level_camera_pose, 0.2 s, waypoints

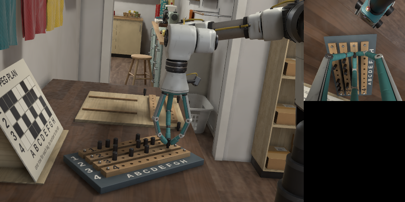R 84 393 1002, 0 100 0, 9 0 -100, 9, tips 0 -10 200, 10 6 200, -9 6 199. Base. Camera 453, 2 27 96, 100 -9 0
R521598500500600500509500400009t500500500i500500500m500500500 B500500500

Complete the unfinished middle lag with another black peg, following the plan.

R521601501500600500509500400000t500501499i498498499m502499499
